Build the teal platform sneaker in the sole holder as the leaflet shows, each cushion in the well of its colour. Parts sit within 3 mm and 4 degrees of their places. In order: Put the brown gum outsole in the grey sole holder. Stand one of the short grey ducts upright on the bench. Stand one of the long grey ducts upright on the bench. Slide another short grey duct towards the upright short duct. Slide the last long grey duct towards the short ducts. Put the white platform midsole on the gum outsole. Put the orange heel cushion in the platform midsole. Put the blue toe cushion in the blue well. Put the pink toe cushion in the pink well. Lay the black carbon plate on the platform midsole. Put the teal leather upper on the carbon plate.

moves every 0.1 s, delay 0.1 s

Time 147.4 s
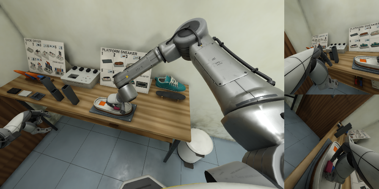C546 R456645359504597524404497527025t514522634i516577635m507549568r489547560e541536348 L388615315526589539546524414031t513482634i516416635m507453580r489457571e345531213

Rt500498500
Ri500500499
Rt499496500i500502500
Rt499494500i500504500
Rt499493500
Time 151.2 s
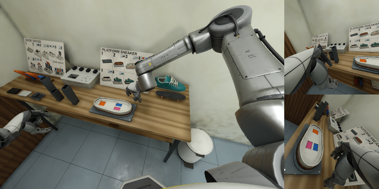C546 R487635371507599512428497569079t511504634i525599636m506598635r488599631e569529346 L388615315526589539546524414031t513482634i516416635m507453580r489457571e345531212

R541503514497518502500t500499500i500502500m500501500e526501494
R540503514498518503500i500501500e524504494
R540503514498518503500e525505493
R540503514498517503500
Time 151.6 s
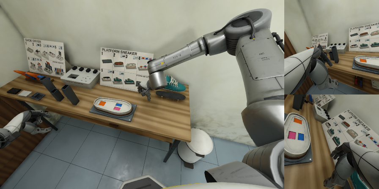C546 R504636377505600506448498586077t511505634i525599636m507598635r488599631e581530343 L388616315526589539546524414031t513482634i516416635m507453580r489457571e345531212

R540502514498517503500
R540503514499518503500
R540503514499518503500
R541504514499518504500
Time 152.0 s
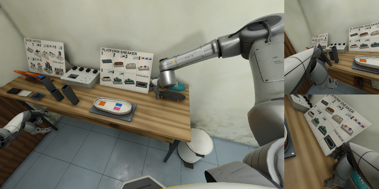C546 R520637384501600502473499596077t511505634i525598636m506598635r488599631e592532339 L388615315526589539546524414031t513482634i516416635m507453580r489457571e345531212

R541505513499517504500
R539505512499517503500e516505492
R537505512500517503500e511503494
R533505511500515503500
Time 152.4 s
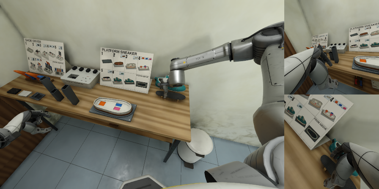C546 R539640390495600500502500600077t511505634i525598636m506598635r488599631e602535334 L388615315526589539546524414031t513482634i516416635m507453580r489457571e345531212

R528505509500512502500
R521503507501509502500
R515502504501507501500
R509500501
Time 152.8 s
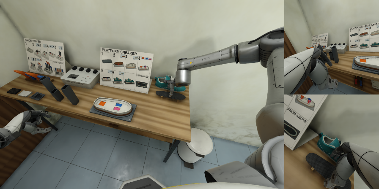C546 R550642394491600502519500598077t511505634i525598636m506598635r488599631e606536332 L388615315526589539546524414031t513482634i516416635m507453580r489457571e345531212

R503499500500501500500
hold
hold
hold
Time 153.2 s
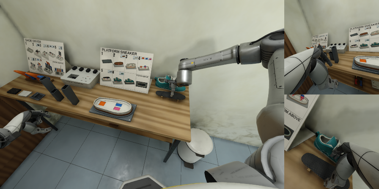C546 R551642395491600502521500598077t511505634i525598636m506598635r488599631e606536332 L388615315526589539546524414031t513482634i516416635m507453580r489457571e345531212

hold
R499499499
R499499500
hold
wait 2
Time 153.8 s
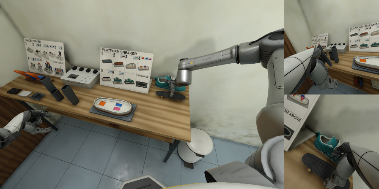C546 R551642395492600502521500598077t511505634i525598636m506598635r488599631e606536332 L388615315526589539546524414031t513482634i516416635m507453580r489457571e345531212

R500507497m500499500r500499500
R500515496t500505500
R500518497t500501500i500501499
R500517498t500499500i500499499
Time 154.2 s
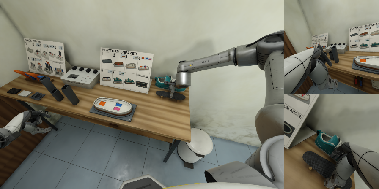C546 R550646394491600502521500598075t511507634i525598636m506597635r488598631e605538332 L388615315526589539546524414031t513482634i516416635m507453580r489457571e345531213

R500513499
R500510499i500499500
hold
R501501499
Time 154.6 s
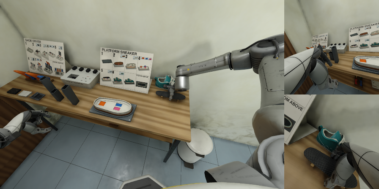C546 R550652394491600502521500598076t511505634i525597635m506597635r488598631e604542334 L388615315526589539546524414031t513482634i516416635m507453580r489457571e345531212

hold
R501499499
Rt500502500i500497500m500498500r500498500
Rt501505500i500494500m500495500r500495500
Rm500495500r500495500
Rt501505500i500494500m500495500r500495500
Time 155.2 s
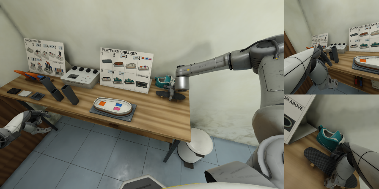C546 R550652394491600502521500598069t512508634i524593635m506594635r489595631e604543334 L388615315526589539546524414031t513482634i516416635m507453580r489457571e345531212

Rt501504500i500494500m500495500r500495500
Rt501504500m500495500r500495500
Rt500499500i500499500m500495500r500495500
Rt500501500m500500499r500494500
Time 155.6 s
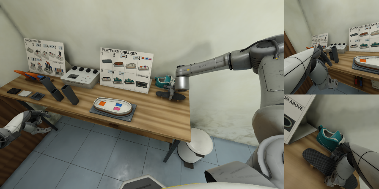C546 R550652394491600502521500598062t512511634i525588635m506589635r489590631e604543334 L388615315526589539546524414031t513482634i516416635m507453580r489457571e345531212

Rt500507500i500497500m500500499r500499500
Rt501513500i500495500m500499500
R500498499t501514499i500494500m500497500r500498500
R496491498t500512499r500497500
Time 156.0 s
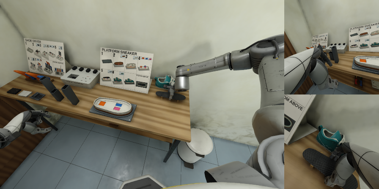C546 R550652394491600502521500598061t512511634i525587635m506589635r488589631e604543334 L388615315526589539546524414031t513482634i516416635m507453580r489457571e345531212

R490483496t500512499i500492499m500495499
R474483492t500511499
R459489488t500512499e476499514
R450493486t500512499i499494500m500497500e468502518
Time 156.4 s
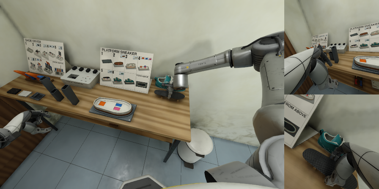C546 R545647393491600502521500598059t512512634i525586635m506588635r488588632e602540334 L388615315526589539546524414031t513482634i516416635m507453580r489457571e345531212

R447493485t500513499e465503518
R447493484t500513499e463504517
R448491484t500512499e463504515 L501499499
R448490484t500512499e460503514
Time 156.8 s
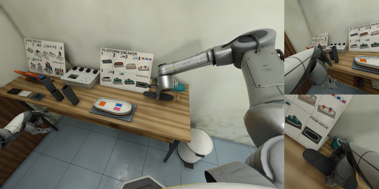C546 R523645386492600502521500598059t512512634i525586636m506588635r488588632e589541342 L388616315526589538546524414031t513482634i516416635m507453580r489457571e345532213

R448490484500499500500t500512499e457502513
R447489485t500512499e455502511
R448489485t500512499e457501508
R449490485t500512499
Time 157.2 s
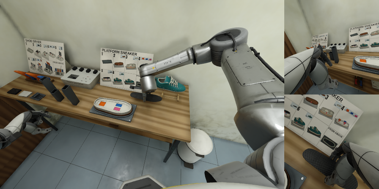C546 R497640379492600502520500598059t512512634i525586636m506588635r488588632e567542348 L388616315526589538546524414031t513482634i516416635m507453580r489457571e345532212

R449489485t500512499
R448492485t500512499
R448495485t500512499
R449498484t500512499
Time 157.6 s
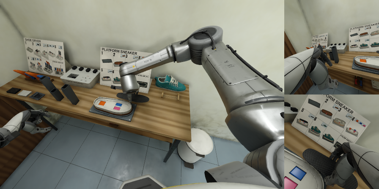C546 R477636374492600502520500598059t512512634i525586636m506588635r488588632e552542349 L388615315526589539546524414031t513482634i516416635m507453580r489457571e345531212

R450499485500499501500t500512499m500496499
R456501487t500512499
R463502489t500512499
R472502491t500512499
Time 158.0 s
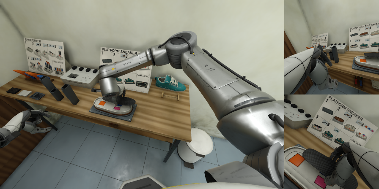C546 R456636368492600501520500598059t512512634i525586636m506588635r488588632e533545347 L389615315526589538546524414031t513482634i516416635m507453580r489457571e346531212

R481502493t500513499
R491501496t500513499
Rt500512499
Rt500512499
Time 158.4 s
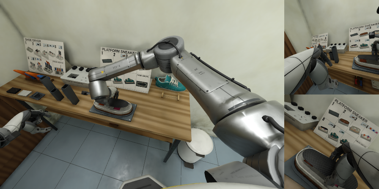C546 R447637365491600501520500598059t512512634i525586636m506587635r488588632e524548345 L389615315526589539546524414031t513482634i516416635m507453580r489457571e346531212

Rt500512499
Rt500513499
Rt500513499
Rt500512499
R502499499t500512499
Rt500512499
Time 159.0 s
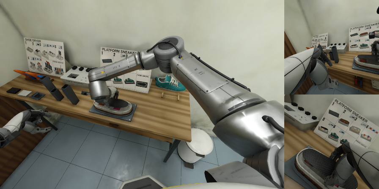C546 R447637365491600502520500598059t512512634i525586636m506587635r488588632e524548345 L389615315526589539546524414031t513482634i516416635m507453580r489457571e346531212

Rt500513499
Rt500513499
Rt500512499
R502500500500501498500t500512499
R502501500499501495500t500512499
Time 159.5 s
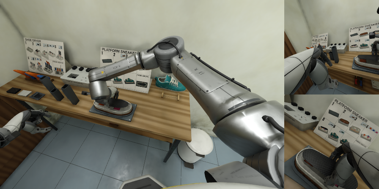C546 R447637365491600502520500598059t512512634i525586636m506587635r488588632e524548345 L389615315526589539546524414031t513482634i516416635m507453580r489457571e346531212

R501504500499501494500t500512499
R502508499499501494500t500512499
R502511499499501496500t500513499
R500511500t500513499
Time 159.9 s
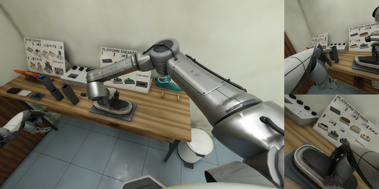C546 R448641366500600500522500598059t512512634i525586636m506587635r488588632e520550343 L389615315526589539546524414031t513482634i516416635m507453580r489457571e346531212

R499508500t500512499
R499504500501500501500t499512499
R499501500t499513499r501497500
Rt499513499m500498500
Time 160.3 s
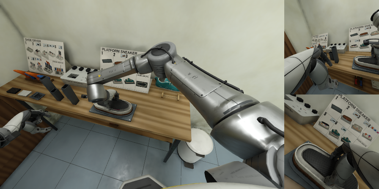C546 R447643366500600500522500598059t512512634i525586636m506587635r488588632e518552343 L389615315526589539546524414031t513482634i516416635m507453580r489457571e346531212

Rt499513499i500494499
Rt499513499
Rt499513499
Rt500506500i500497500m500499500r500499500
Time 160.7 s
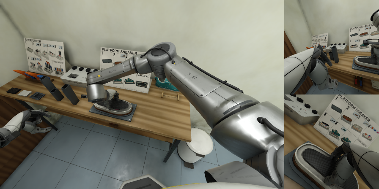C546 R446643366500600500522500598059t512512634i525586635m506587635r489588632e518552343 L389615315526589539546524414031t513482634i516416635m507453580r489457571e346531213

Rt500501500i500500501m501500500r499500500
Rt500499500i500501500m500501500r500501500
hold
Rt500498500i500501500m500502500r501501500
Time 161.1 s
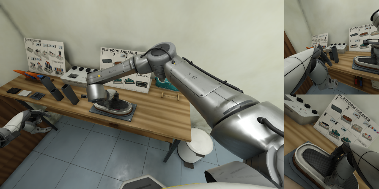C546 R446643366500600500522500598060t512511634i525587636m506587635r489589632e518552343 L389615315526589539546524414031t513482634i516416635m507453580r489457571e346531212

Ri500502500m500503500r500502500
Rt499493500i500506500m500508500r500505500
Rt499492500i500510500m500510501r500506500
Rt499491500i500511500m501511501
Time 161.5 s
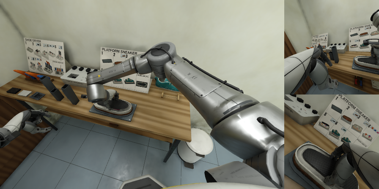C546 R446643366500600500522500598060t512512634i525588636m506588634r489592632e518552343 L389615315526589539546524414031t513482634i516416635m507453580r489457571e346531213

Rt498490499i500511499m501511501
Rt498488499i500511499m501511501r499502499
Rt498486499i500512499m501511501
Rt498485499i501512499m501511501
Rt497483499i501513499m501512501
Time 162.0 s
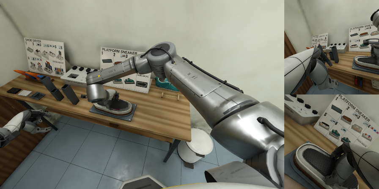C546 R446643366500600501522499598062t512513634i524591636m506591635r488596631e518552343 L389615315526589539546524414031t513482634i516416635m507453580r489457571e345531213

Rt497482498m501513501
Rt497481498i501514498
R502498501t497479498i501515498m501514501r500499500
R502492501t497478498i501516498m501515501
R505486500t497478497
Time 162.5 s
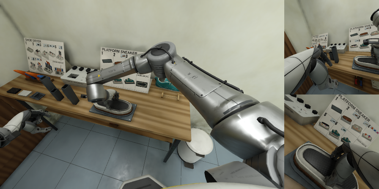C546 R446642366500600500522500598064t512512634i525592635m507592635r488596631e518552343 L389615315526589539546524414031t513482634i516416635m507453580r489457571e346531213

R510481497t498488498i500504500m500504500
R517475495t501506501i500492501m499495499
R527474493t501510502i499490502m499490500
R530477493t501509502i500492501m499495500
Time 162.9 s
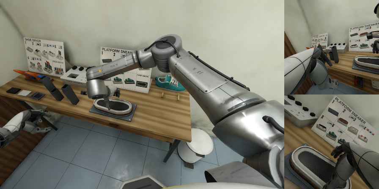C546 R450635365500600501522500598092t509494632i525602634m507602635r488595631e523545344 L389615315526589539546524414031t513482634i516416635m507453580r489457571e346531212

R527480494t501507500m500495500
R522484495t501505500
R516488496t501504500
R511492497t500503500i500498500m500498500
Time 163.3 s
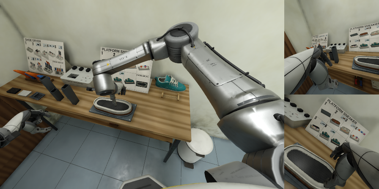C546 R461626363499600501522499598074t511505634i525595635m506595635r488595631e533538347 L388615315526589539546524414031t513482634i516416635m507453580r489457571e345531212

Rt500502500i499500500m500500501
Rm500501500
Ri500501500m500501500
hold
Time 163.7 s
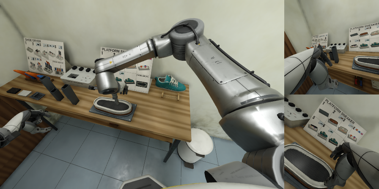C546 R464625362500600500522500598071t512507634i524594635m507595636r488595631e536536347 L388615315526589539546524414031t513482634i516416635m507453580r489457571e346531212

R506498502t499497500i500503500m500503500r500503500
R514495507501500502500t499493500i500507500m500506500r500507500
R525494514501500504500t498490500i500510500m500509500r500510500
R535496521501500505500t498489500i500510500m500511500r500511500
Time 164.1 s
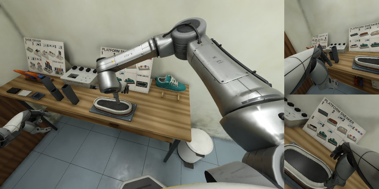C546 R466624364499600501522499598077t511505634i525598636m507598636r488598631e539535347 L389615315526589539546524414031t513482634i516416635m507453580r489457571e346531212

R542498525502500506500t498490500i500509500m500511500r500511500
R546499528502500506500t499493499i500504500m500508499
R548499529502500506500i500504499
R548499528502500506500m500502500
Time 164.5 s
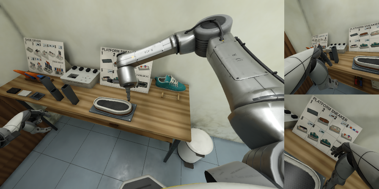C546 R484623376490599503521499598103t509491633i525609636m507611635r488612631e565533347 L388615315526589539546524414031t513482634i516416635m507453580r489457571e345531212

R547499528502500506500t500499500
R547499529503500507500
R547499529503500507500
R548498529502500506500
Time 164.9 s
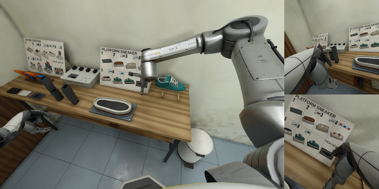C546 R501623387482598506521498598104t509490633i525612635m507613635r488612631e581533344 L388615315526589539546524414031t513482634i516416635m507453580r489457571e345531212

R548498528502500506500
R547499528503500507500
R547499529503501507500e530501484
R547499529502501507500
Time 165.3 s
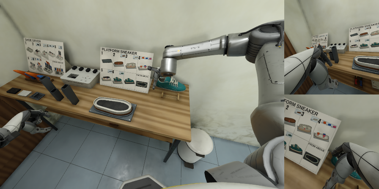C546 R521623400473596509521497598104t509490633i525612635m507613635r488612631e599534336 L388615315526589539546524414031t513482634i516416635m507453580r489457571e345531212

R547498528502500506500
R547500527502500506500
R542500526503500506500
R537502522503500506500
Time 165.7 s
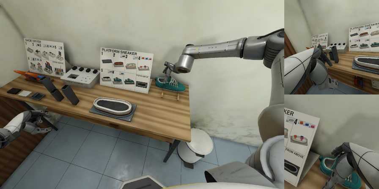C546 R542623414463592512522496598104t509490633i525612635m507613635r488612631e610536329 L388616315526589539546524414031t513482634i516416635m507453580r489457571e345531212

R528505517502500504500
R518509511501500503500
R509508506
R504504501
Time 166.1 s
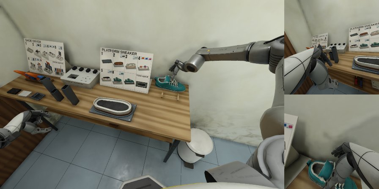C546 R552625421459590513521495598104t509490633i525612635m507613635r488613631e612539328 L388615315526589539546524414031t513482634i516416635m507453580r489457571e345531212

R501500499
hold
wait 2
R499499499
R498499498
